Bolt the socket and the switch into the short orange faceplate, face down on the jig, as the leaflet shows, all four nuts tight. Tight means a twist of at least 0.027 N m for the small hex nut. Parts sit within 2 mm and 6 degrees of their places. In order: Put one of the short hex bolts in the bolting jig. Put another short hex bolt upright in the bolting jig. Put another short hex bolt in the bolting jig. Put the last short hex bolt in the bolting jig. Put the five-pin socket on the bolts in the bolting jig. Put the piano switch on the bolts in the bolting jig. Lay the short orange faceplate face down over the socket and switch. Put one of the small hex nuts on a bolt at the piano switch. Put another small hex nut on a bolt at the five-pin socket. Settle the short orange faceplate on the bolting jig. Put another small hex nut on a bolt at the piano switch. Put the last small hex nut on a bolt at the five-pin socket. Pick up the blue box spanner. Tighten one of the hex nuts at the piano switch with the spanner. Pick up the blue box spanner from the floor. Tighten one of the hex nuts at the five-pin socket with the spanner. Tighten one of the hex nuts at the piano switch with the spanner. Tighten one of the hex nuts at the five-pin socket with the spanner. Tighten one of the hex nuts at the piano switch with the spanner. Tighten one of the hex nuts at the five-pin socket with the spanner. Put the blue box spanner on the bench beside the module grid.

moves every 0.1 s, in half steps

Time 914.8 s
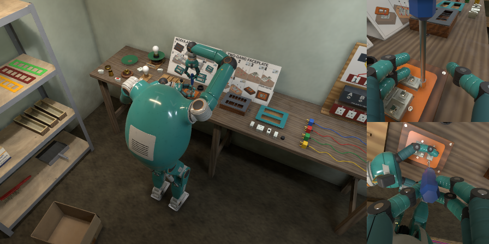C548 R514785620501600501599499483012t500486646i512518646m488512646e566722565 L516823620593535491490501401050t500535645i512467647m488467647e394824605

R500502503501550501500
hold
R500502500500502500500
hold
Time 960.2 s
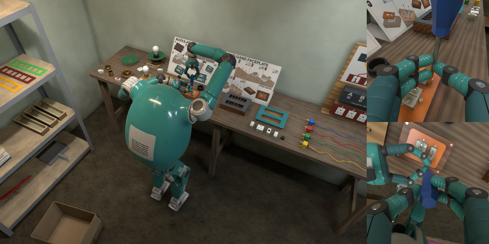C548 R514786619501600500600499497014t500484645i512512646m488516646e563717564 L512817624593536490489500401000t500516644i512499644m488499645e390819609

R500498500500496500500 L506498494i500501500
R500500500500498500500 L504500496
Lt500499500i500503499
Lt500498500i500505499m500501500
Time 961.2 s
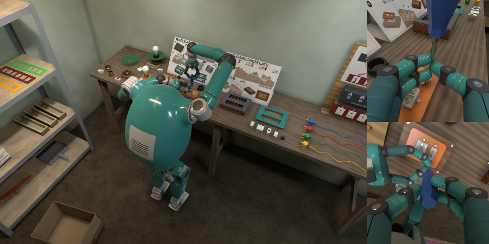C548 R514786619501600500600499499014t500484645i512513646m488516646e563717564 L512817623593536491490501400000t500512644i512497646m488499645e390820608

Li500513494m500507497
Lt500494498i500514493m500508496
L504500490499502499500
hold
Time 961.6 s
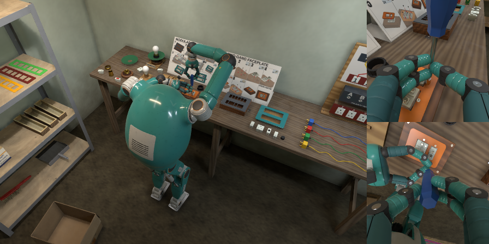C548 R514786619501600499600499499014t500484645i512513646m488516646e563717564 L512817623593535491490500400000t500511644i512496646m488499645e389820608

hold
Lt500496499i500511495m500507497
Lt500499500i500504499m500502499
Lt500501500i500499500m500499500
Lt500502500i500498500m500498500
Lt500504500i500498499m500497500
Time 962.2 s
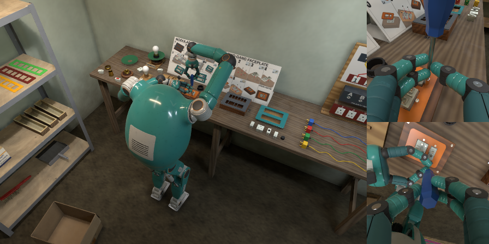C548 R514786619501600500600499499014t500484645i512513646m488516646e563717564 L512817622593535491490500401001t500513644i512493647m488497646e389820608

Lt500505500i500497499m500496500
Lt500513501i500483499m500482500
Lt500521501i500472498m500472500
Lt500519501i500474499m500467500
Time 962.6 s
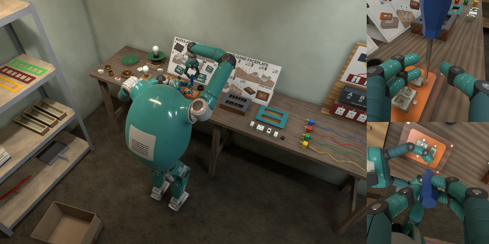C548 R514786619501600500600499499014t500483645i512513646m488516646e563717564 L512817621593535490490500401035t500528645i512474646m488478646e390820608

Lt500511501i500486501m500482501
Lt500502500i500497501m500494501
Lt500499500
Lt500499500
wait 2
Rt500505498i500499500m500492497
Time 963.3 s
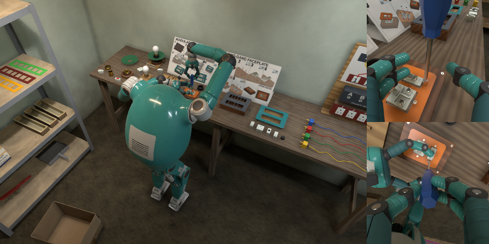C548 R514786619501600500600499499014t500483645i512513646m488516646e563717564 L512817621593535490489500401050t500534645i512467646m488467647e390820608

Rt500499500i500499500m500499500
Rt500498500i500502500m500501500
Ri500503500m500502500
hold
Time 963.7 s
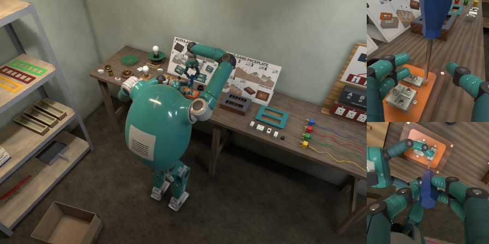C548 R514786619501600500600499499018t500481646i512514646m488518646e563717564 L512817621593535490490500401050t500534645i512467646m488467647e390820608

hold
R500500500500492500500
R501500501500476500500
R503500503500464500500
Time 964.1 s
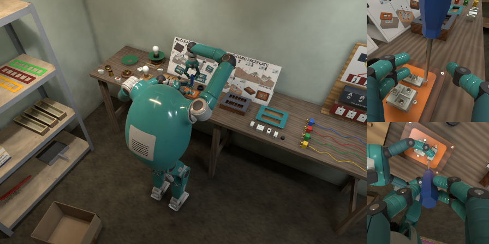C548 R514786619501600500600499507019t500481646i512515646m488518646e564718564 L512817621593535490489500401050t500534645i512467646m488467647e390820608

R502500504501460501500
R502500504501470501500
R501498501500486500500
hold
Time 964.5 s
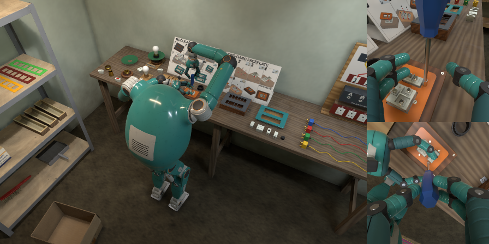C548 R515786620500600500596500528019t500481646i512515646m488518646e565720565 L512817621593535490489500401050t500534645i512467646m488467647e390820608

hold
Rt500505500i500496500m500496500
hold
Rt500501500i500496500m500501500
Rt500503498i500499499m500498499
R500502500t500508497i500496498m500494498
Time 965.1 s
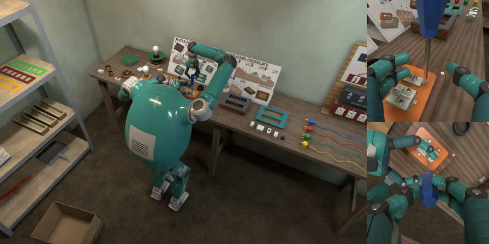C548 R515786620500600500596500528016t500482646i512513647m488518647e565720565 L512817621593535490489500401050t500534645i512467646m488467647e390820608

Rt500513495i500493497m500490497
Rt500509497i500494498m500492498
hold
Rt500508497i500494498
Rt500509497
Rt500507497i500495498m500493498
Rt500503499i500498499m500497499
Rt500499500i500501500m500501500
Rt500498500i500502500m500502500
Rt500497500i500503500m500503500
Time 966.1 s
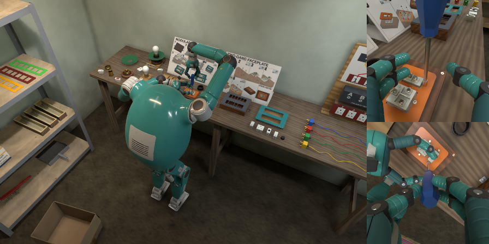C548 R515786620500600500596500528017t500483645i512514646m488519647e565720565 L512817621593535490489500401050t500534645i512467646m488467647e390820608

Rt500497500i500503500m500503500
hold
Rt500498500i500504500m500499500
hold
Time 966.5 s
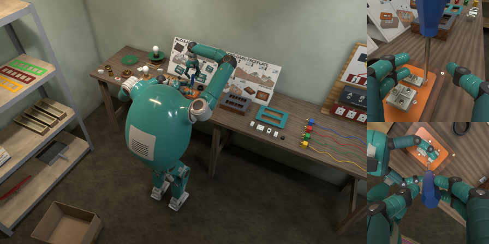C548 R515786620500600500596500528022t500480646i512517646m488521647e565720565 L512817621593535490489500401050t500534645i512467646m488467647e390820608

R501500499500492500500
R501500499500482500500
R501500499500476500500
R501500499500478500500
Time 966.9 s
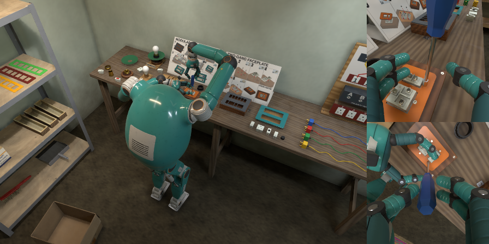C548 R515786620500600500592500539024t500479645i512520646m488520647e565721565 L512817621593535490489500401050t500534645i512467646m488467647e390820608

R501500499500486500500
hold
hold
hold
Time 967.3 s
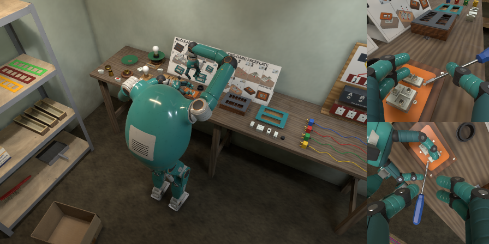C548 R515786620500600500589500545024t500479645i512520646m488520647e566721565 L512817621593535490489500401050t500534645i512467646m488467647e390820608

hold
hold
hold
hold
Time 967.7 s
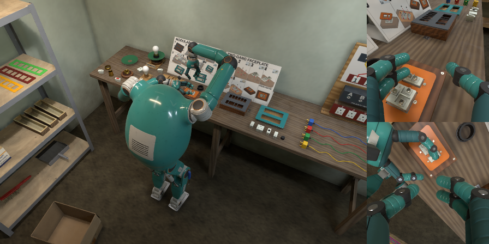C548 R515786620500600500590500545024t500479645i512520646m488520647e566721565 L512817621593535490489500401050t500534645i512467646m488467647e390820608

hold
hold
hold
R507502487500496503500t500498500i500502500m500502500 L496492502
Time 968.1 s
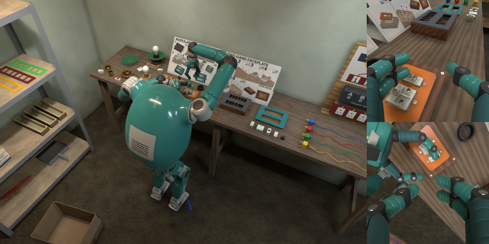C548 R515786620500600500590500544024t500479645i512520646m488520647e566721565 L512817621593535490489500401050t500534645i512467646m488467647e390820608

R518504470500492503500t500490500i500510500m500510500 L490484502
R537508444503486506500t500482500i500519500m500519500e554496452 L483470500
R552512419506478508500t500476500i500525500m500525500e577498425 L476456502
R563514402506474511500t500473500i500528500m500527500 L468448502
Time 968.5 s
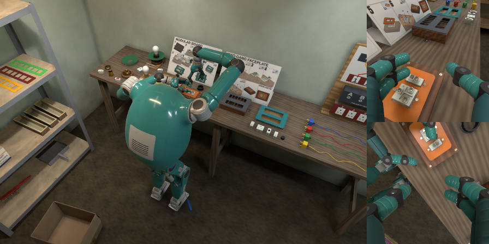C548 R522787608496600503584502554055t500463646i512535647m488535647e578721554 L509811622593535490490500401050t500534645i512467646m488467647e387817610

R567518395504472510500t500472500i500527500m500528500 L465448502
R567514395506472511500t500472500i500528500m500528500 L462446505
R567516395506472511500t500481500i500521500m500521499 L459448505
R567516395507472510500m500513499 L458448504
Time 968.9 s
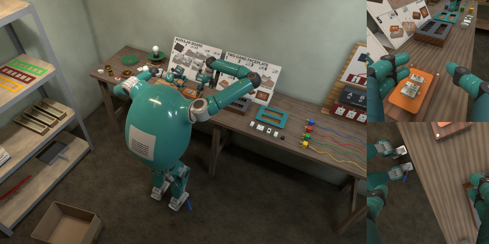C548 R537791586487599506571505571123t500430646i512570647m488569647e596726527 L500799623593535490490500401050t500534645i512467646m488467647e380810612

R567516398507474510500t500494499e534518348 L458450504e470472502
R563514402509474508500i500501500 L459456505e473476499
R557512411507476507500t500498499 L462458505e474476498
R542510435504484504500 L473470502
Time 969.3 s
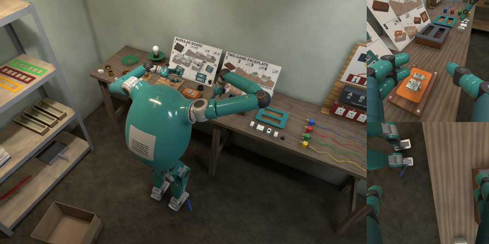C548 R550794564479597510555504583126t500424645i512574647m488575647e600730494 L491789623593535490490500401050t500534645i512467646m488467647e373804612

R525506463503490503500 L486482503
R511504483 L494492503500500500500
hold
L500500500
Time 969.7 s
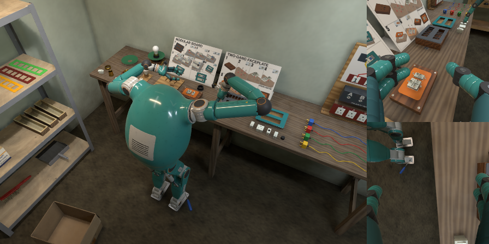C548 R554795559477597510552503586126t500425645i512574647m488575647e599731485 L489786624593535490490500401050t500534645i512467646m488467647e372802612

hold
hold
B498500500
B490501500
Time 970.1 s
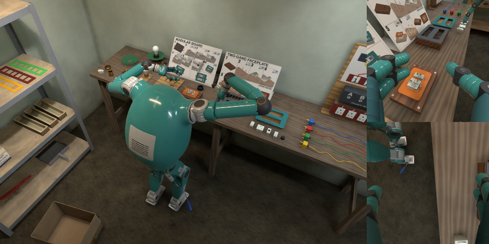C548 R554795559477597510552504586126t500425645i512574647m488575647e599731485 L489786623593535490489500401050t500534645i512467646m488467647e372802612

B480501500
B469502500
B459502500
B451503500
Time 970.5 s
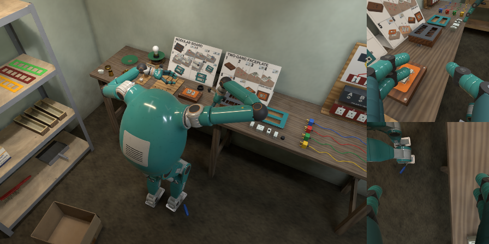C548 R545795547477597510552504586126t500425645i512574647m488575647e592731475 L481786611593535490489500401050t500534645i512467646m488467647e365803602

B444503500
B439503499
B436504499
B434504500
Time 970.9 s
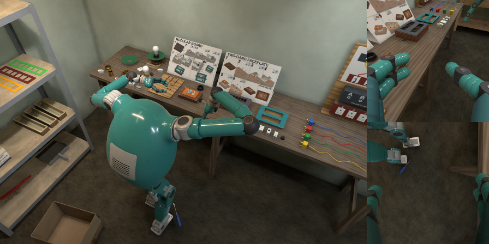C548 R530795524477597510552503585126t500425645i512574647m488575647e577731454 L465786588593535490489500401050t500534645i512467646m488467647e350803580

B433504500
B435504500
B439503500
B444503500
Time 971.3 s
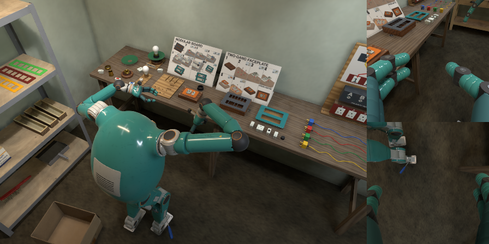C548 R515795503477597510552503585126t500425645i512574647m488575647e561731430 L451786568593535490489500401050t500534645i512467646m488467647e334803557

B450503499
B457502499
B466502500
B477501500
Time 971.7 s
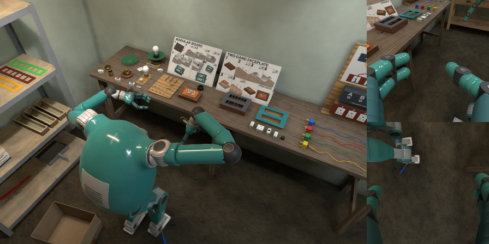C548 R504795486477597510552503585126t500425645i512574647m488575647e550731414 L439786550593535490489501401050t500534645i512467646m488467647e323803541

B488501500
hold
hold
hold
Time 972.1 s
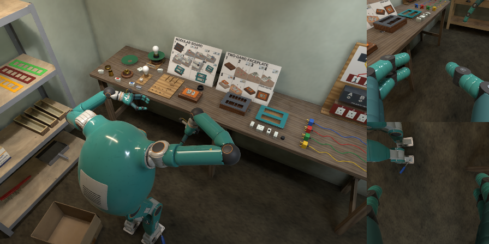C548 R503795485477597510552503585126t500425645i512574647m488575647e548731412 L439786550593535490489500401050t500534645i512467646m488467647e321803538

hold
hold
R510508493503492497500 L499502504501500501500
R522520485503484494500 L496506510503498503500
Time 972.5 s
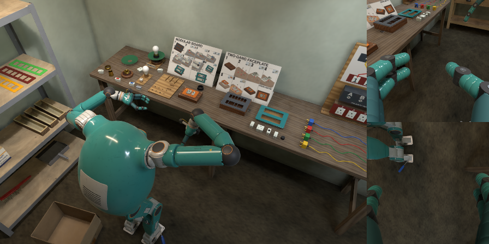C548 R505796484478597510548502588126t500425645i512574647m488575647e548731411 L438786550593536490489501401050t500534645i512467646m488467647e321802539

R539538471505470489500 L493510519504496507500
R557554458508454483500 L488516527509494511500
R569564447508444480500 L485518533510494512500
R574570443508440477500 L485520533510494512500
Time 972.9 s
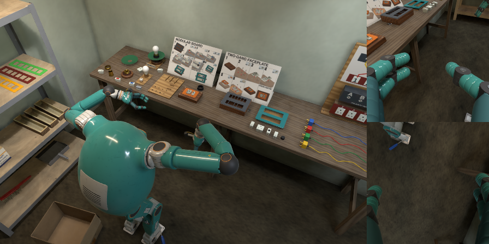C548 R518808475486599510515493599126t500425645i512574647m488575647e545733400 L436790556590543496493506400050t500534645i512467646m488467647e320799539

R571572443507438479500 L487520534512494514500
R565576440504436479500 L485520536512492514500
R558580436504436482500 L485520536510492512500
R549584434502434483500t500505500i500496500m500495500 L485520536510494512500
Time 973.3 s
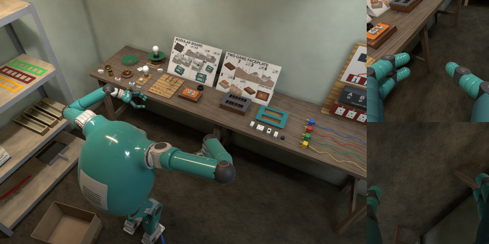C548 R532826461496599509466490594126t500425645i512574647m488574647e540733390 L432795564585552505497514401050t500534645i512467646m488467647e318795540

R537586433502434486500t500513500i500488500m500487500 L485520536512494514500
R525588430503436489500 L485520536513492512500
R514592428501436493500t500511500i500490499m500489499 L487520534512492511500
R502594428501438496500t500507500i500490499m500489499 L487520534510494512500
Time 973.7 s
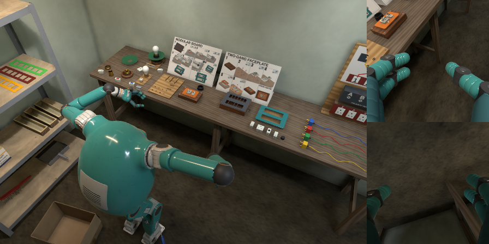C548 R536846445497600509426492566104t500439645i512560647m488559647e539733388 L429799572580559514500522403050t500534645i512467646m488467647e316792541

R491592428503440497500t500506500i500489500m500488500 L487520534512494514500
R483592428503442500500t500505500i500488500m500488500 L485520536512492514500
R476590430503446503500t500506500i500488500m500494500 L485520536512492514500
R473590430503446503500t500507500i500495500m500495500 L487520534513494512500
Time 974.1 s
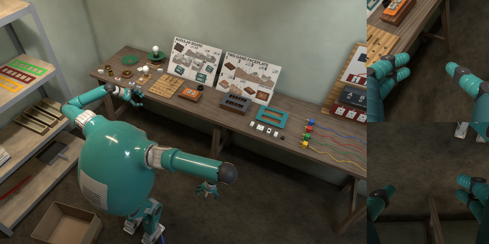C548 R532866430492599510405490529084t500446646i512546647m488548646e543739393 L425803580572565523502531405050t500534645i512467646m488467647e316789543

R473590430506446503500t500508500i500495500m500495500 L487520534512494511500
R470590430507448504500t500509500e526564530 L487520534512492511500
R470584433507450504500t500503500i500493500m500494500e517572514 L488518533512492511500
R473576441506454503500t500499500i500499500m500499500 L488518530509494511500
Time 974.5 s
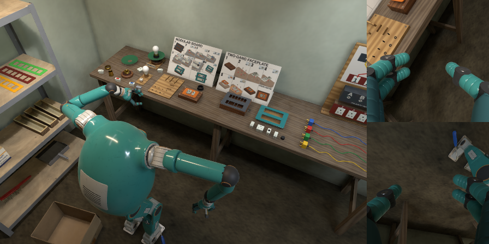C548 R526885415485598510401486490072t500453646i512542647m488542646e548753398 L422808588565569532504539408050t500534645i512467646m488467647e317788544

R479556452504468501500t500502500 L491512521506496508500
R491532475504480501500t500504500i500498500m500497500 L495504511506498506500
R495516487503490500500t500514499i500490499m500490499 L497506506503498503500
Rt500502500i500499500m500499500
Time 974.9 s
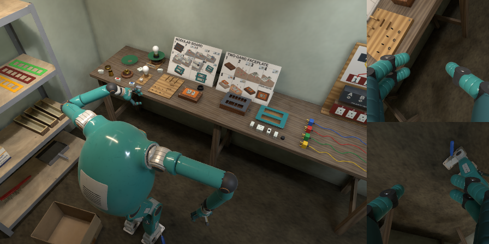C548 R523892410483598511404486477060t500460645i512537646m488537646e547761395 L421809590562570535504542409050t500534645i512467646m488467647e317788544

Rt500498500i500503500m500504500
hold
Ri500504500
Rm500501500
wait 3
R500500503
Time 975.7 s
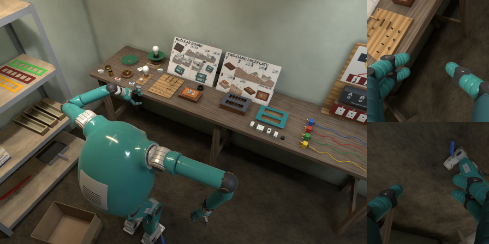C548 R524891410483598511404486477070t500456646i512543647m488543646e547761395 L421809590562570535504542409050t500534645i512467646m488467647e317788544

hold
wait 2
R500502500 L500502500
R500508497499500501500 L500510500
R498516496e503516506 L500522500e500518500
